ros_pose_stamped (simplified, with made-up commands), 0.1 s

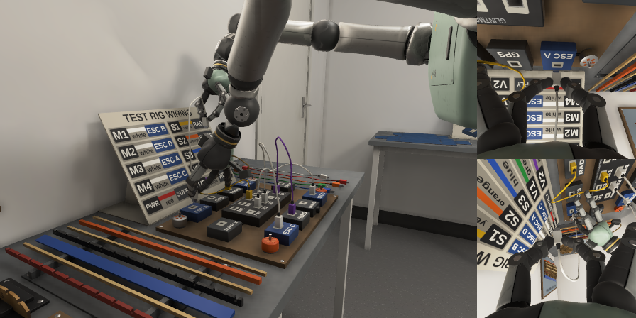R 706 -28 247, 7 53 -84, -96 25 8, 11, tips 0 -13 145, 23 102 129, 0 16 146, -23 103 129. L 651 144 82, 52 -5 -85, 17 98 5, 10, tips 0 15 146, 23 -102 129, 0 -13 144, -23 -103 129. Base. Camera 299 787 317, 35 -91 -21, -94 -35 0
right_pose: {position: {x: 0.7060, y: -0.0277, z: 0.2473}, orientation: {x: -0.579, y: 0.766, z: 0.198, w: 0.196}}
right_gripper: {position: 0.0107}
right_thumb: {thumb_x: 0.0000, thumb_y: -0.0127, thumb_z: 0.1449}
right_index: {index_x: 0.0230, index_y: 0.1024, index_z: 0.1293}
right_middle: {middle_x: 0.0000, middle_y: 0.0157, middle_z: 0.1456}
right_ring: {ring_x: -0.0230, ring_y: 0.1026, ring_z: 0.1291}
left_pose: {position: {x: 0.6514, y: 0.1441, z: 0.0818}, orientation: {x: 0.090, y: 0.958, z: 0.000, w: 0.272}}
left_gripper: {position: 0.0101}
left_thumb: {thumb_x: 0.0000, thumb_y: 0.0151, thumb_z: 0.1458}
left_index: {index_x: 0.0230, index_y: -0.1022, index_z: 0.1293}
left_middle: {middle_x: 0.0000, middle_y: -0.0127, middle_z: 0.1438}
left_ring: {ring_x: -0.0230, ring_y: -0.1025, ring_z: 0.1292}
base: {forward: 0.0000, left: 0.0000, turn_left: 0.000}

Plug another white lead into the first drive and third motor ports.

right_pose: {position: {x: 0.7060, y: -0.0278, z: 0.2475}, orientation: {x: -0.579, y: 0.766, z: 0.198, w: 0.196}}
right_gripper: {position: 0.0000}
right_thumb: {thumb_x: 0.0000, thumb_y: -0.0033, thumb_z: 0.1413}
right_index: {index_x: 0.0230, index_y: 0.1027, index_z: 0.1291}
right_middle: {middle_x: 0.0020, middle_y: -0.0009, middle_z: 0.1386}
right_ring: {ring_x: -0.0250, ring_y: 0.1019, ring_z: 0.1297}
left_pose: {position: {x: 0.6517, y: 0.1448, z: 0.0803}, orientation: {x: 0.090, y: 0.958, z: 0.000, w: 0.272}}
left_gripper: {position: 0.0000}
left_thumb: {thumb_x: 0.0000, thumb_y: 0.0003, thumb_z: 0.1399}
left_index: {index_x: 0.0230, index_y: -0.1023, index_z: 0.1293}
left_middle: {middle_x: 0.0000, middle_y: 0.0053, middle_z: 0.1349}
left_ring: {ring_x: -0.0230, ring_y: -0.1020, ring_z: 0.1291}
base: {forward: 0.0001, left: -0.0001, turn_left: 0.001}
